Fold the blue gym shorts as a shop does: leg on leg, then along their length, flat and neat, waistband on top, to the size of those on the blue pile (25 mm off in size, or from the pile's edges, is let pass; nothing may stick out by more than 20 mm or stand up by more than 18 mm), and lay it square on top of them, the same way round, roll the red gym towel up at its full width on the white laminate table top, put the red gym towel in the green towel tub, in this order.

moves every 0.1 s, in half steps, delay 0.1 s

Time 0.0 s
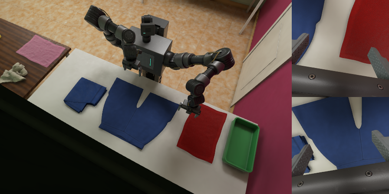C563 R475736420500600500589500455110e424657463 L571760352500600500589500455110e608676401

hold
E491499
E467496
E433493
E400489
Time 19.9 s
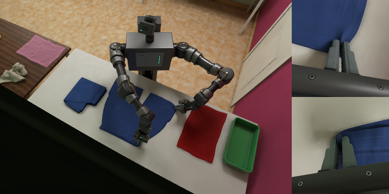C563 R486815307479588458411500545005e466736383 L562814385449582526545500589006e639734410

R496480501 L482464509
R497478503 L485464510502500499500
R494482502 L484464508504500499500
R494488500 L475460512506500498500
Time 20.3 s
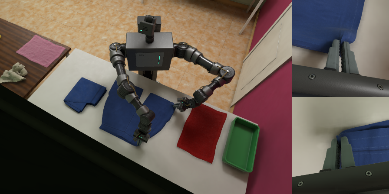C563 R485811308479589459411499545005e465734383 L559808387449582526545499589006e639730411

R493490503 L463456516
R493488505 L459452520504500499500
R491488504 L457450523504500499500
R491492504 L457450523506500498500
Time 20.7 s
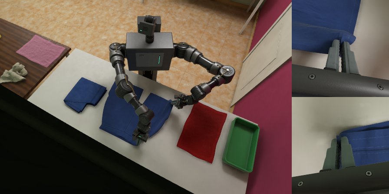C563 R484809308479589459411499545005e462731382 L551797391451582528545496589006e635725408

R491492504 L459454522506500498500
R493492505499500498500 L459452520506500498500
R491490505 L459454520
R486484508 L459454522504500499500e472466489
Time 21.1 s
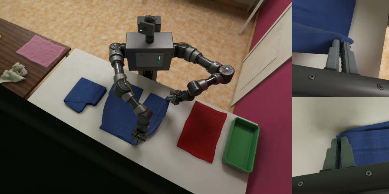C563 R482807309480589458411500545005e458728382 L543787395452582531544492589006e631720405

R480478510 L457454523504500499500e472468489
R476474511499500498500e463468499 L459456522506500498500
R476472511 L459456520506502498500
R475472512499500498500 L459456520
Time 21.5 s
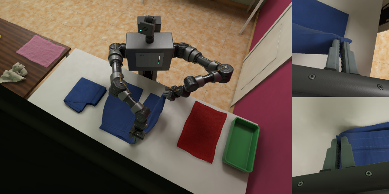C563 R478802311480589458411501545005e451723382 L534778399454582533545489589006e625714403

R475474512 L457456523504500499500
R475474512499500498500 L457456523506500500500
R475474512 L459458520506500498500
R475474514499500498500 L459460520506500498500
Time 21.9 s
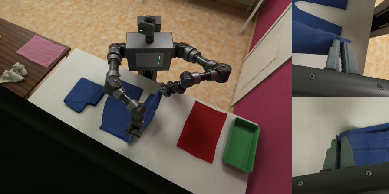C563 R473797314481589457411503545005e443718382 L526769404455582536545486588006e619709400

R475474512 L459460520
R473474513 L459460522504500499500
R472474515499500498500 L459460522504500499500
R470470516 L459462522506500500500
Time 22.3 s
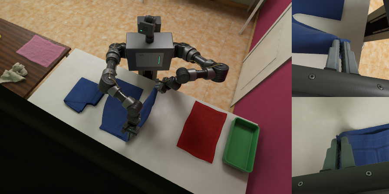C563 R468791316482588457411504545005e436713383 L517761408456581538544483588006e612705398

R466470517499500498500 L459464520507498502500
R466470517499500498500 L459464520508498503500
R466472517499500496500 L459466522508500503500
R466474517e462468517 L459468522508500503500e472486494
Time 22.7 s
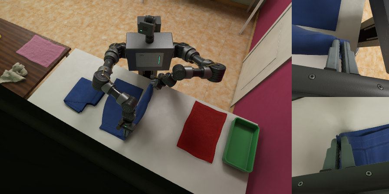C563 R461785320484588456411506544005e426709386 L509754412455579542544479587006e606703396

R465476516e467462521 L457470521508498503500e470488494
R464482518499502498500e467470519 L459474520506498504500e471494492
R468488517e463484516 L463480521506498504500e470502490
R478494511499500498500 L477490513505498502490e483502494
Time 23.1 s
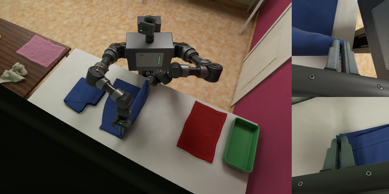C563 R454782323485588456411508545005e419703390 L500749417452576545543476587006e600701395

L490496506503500501500e490502497
L500500500e497502499
Le497502499
hold
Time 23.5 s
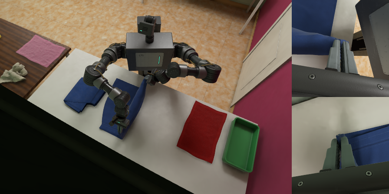C563 R453781324486588456411508545005e417703390 L499749417452575546543475587004e599701394

hold
hold
hold
hold
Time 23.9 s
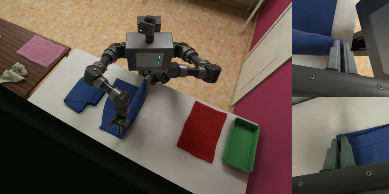C563 R453782324485588456411508545005e417703390 L499749417452575545543475587004e599701394

hold
hold
hold
hold
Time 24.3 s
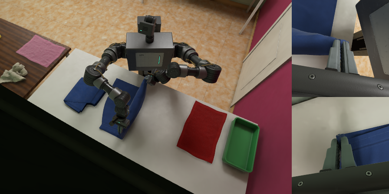C563 R453782324485588456411508545005e417703390 L499749417452575545544475587004e599701394

hold
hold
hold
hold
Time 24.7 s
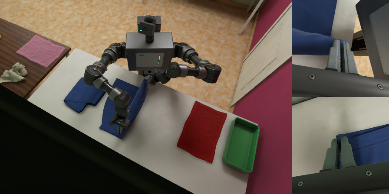C563 R453782324485588456411508545005e417703390 L499749417452575545544475587004e599701394

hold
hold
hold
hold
